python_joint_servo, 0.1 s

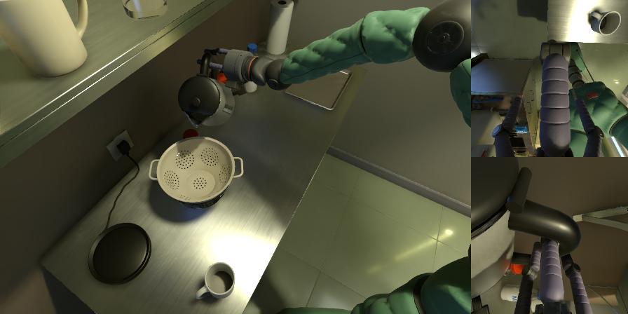R joints 50 20 19 80 -32 -33 -95, 585 -747 368, 84 -51 -20, 30 13 94, 34. L joints -22 37 -3 82 -19 73 29, 569 36 394, 0 0 -100, 0 -100 0, 102. Torso joints 396. Camera 476 -74 822, 2 -58 -82, -100 -4 1
right.servo_j([0.866, 0.357, 0.323, 1.397, -0.558, -0.572, -1.661])
right.gripper.move(0.034)
left.servo_j([-0.380, 0.640, -0.061, 1.437, -0.339, 1.275, 0.505])
left.gripper.move(0.102)
torso.move(0.396)

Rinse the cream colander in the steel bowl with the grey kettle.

right.servo_j([0.845, 0.334, 0.388, 1.418, -0.438, -0.666, -1.896])
right.gripper.move(0.001)
left.servo_j([-0.381, 0.638, -0.060, 1.440, -0.339, 1.273, 0.505])
